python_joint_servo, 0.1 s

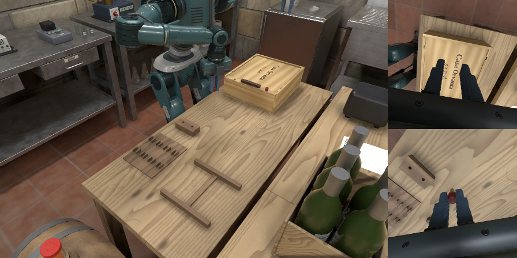R joints 102 62 -107 124 -90 81 91, 369 -243 997, 0 -1 -100, 49 87 0, 13. L joints 106 76 -78 113 -75 113 131, 358 359 1166, -1 0 -100, 100 -1 -1, 26. Torso joints 449. Base. Camera 891 -1002 1537, -49 60 -63, 77 64 0
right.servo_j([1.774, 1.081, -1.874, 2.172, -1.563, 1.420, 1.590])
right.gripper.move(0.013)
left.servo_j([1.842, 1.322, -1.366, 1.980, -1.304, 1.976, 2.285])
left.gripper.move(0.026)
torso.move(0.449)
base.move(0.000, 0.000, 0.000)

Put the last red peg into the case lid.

right.servo_j([1.764, 0.873, -1.817, 2.094, -1.515, 1.426, 1.715])
right.gripper.move(0.000)
left.servo_j([1.843, 1.323, -1.366, 1.980, -1.303, 1.975, 2.284])
